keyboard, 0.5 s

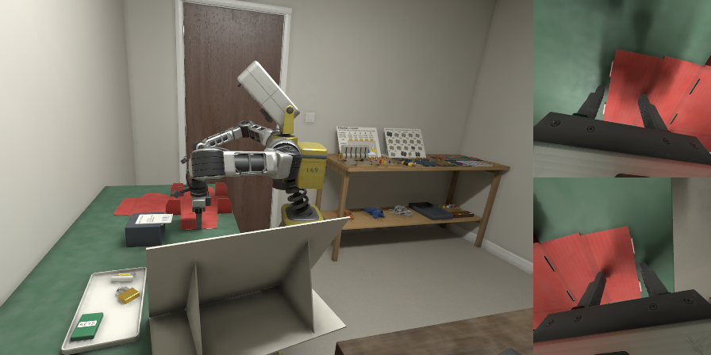R -335 499 1495, 2 100 -6, -21 7 98, 60. L -236 499 1039, -1 100 6, -21 -6 98, 60. Base. Camera 517, 2 28 96, 100 -6 0

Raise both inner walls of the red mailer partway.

R> d2 f4 s8 L> a2 f4 w8
